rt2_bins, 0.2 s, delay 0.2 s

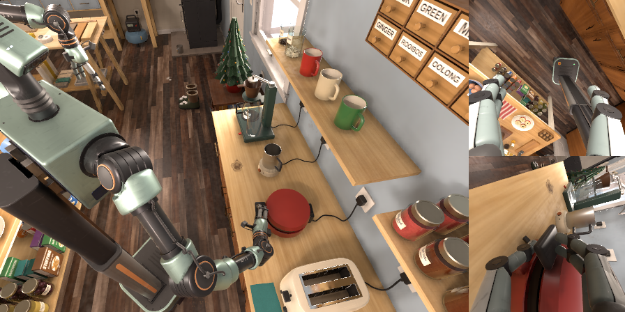R 398 -472 93, 78 45 -44, 51 -4 86, 25, tips 0 -21 146, 12 21 147, -12 21 147. L 314 326 526, 0 0 -100, 0 -100 0, 126, tips 0 75 145, 12 -74 147, -12 -74 147. Camera -54 -640 1068, 53 35 -77, 56 -83 0

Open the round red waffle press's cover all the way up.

0 129 127 133 132 131 128 221 128 125 128 128 126 128 128 131 128 128 128 128 128 128 128 0 128 128 128 128 128 128 128 128 128
